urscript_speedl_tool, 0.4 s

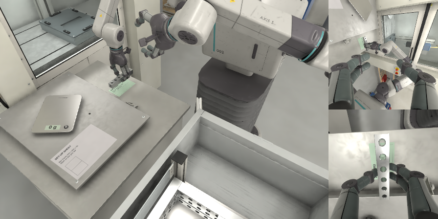R -216 745 923, 0 100 1, 82 0 -58, 19, tips 0 -18 145, 12 18 146, -12 18 147. L -62 364 640, -55 51 67, -32 -86 39, 59, tips 0 39 145, 12 -38 146, -12 -37 146. Camera 1529, 0 73 68, 100 0 0

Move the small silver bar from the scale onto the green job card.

speedl(in_tool([0.002, -0.002, 0.065, 0.00, 0.00, 0.00]), a=5) # right
rq_move(247) # right
set_thumb([0.000, 0.000, 0.000]) # right
set_index([0.000, 0.000, 0.000]) # right
set_middle([0.000, 0.000, 0.000]) # right
speedl(in_tool([-0.001, 0.000, 0.000, 0.00, 0.00, 0.00]), a=5) # left
rq_move(134) # left
set_thumb([0.000, 0.000, 0.000]) # left
set_index([0.000, 0.000, 0.000]) # left
set_middle([0.000, 0.000, 0.000]) # left
